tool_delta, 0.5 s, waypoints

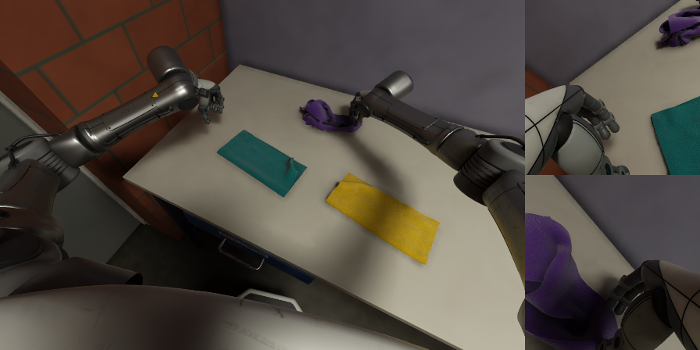R 361 578 670, 0 100 1, 4 -1 100, 40, tips 14 23 134, 25 79 135, 7 80 135, -12 81 131. L -165 491 586, -1 100 -3, -40 -3 -92, 45, tips 14 -20 134, 25 -81 135, 7 -81 135, -11 -81 131. Base. Head 12 55. Camera 1436, 0 82 57, 100 0 0

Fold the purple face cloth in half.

R499501522500500500501t500499500i500501500r500500500 L500500500500500500501t500499500i500501500 E500500
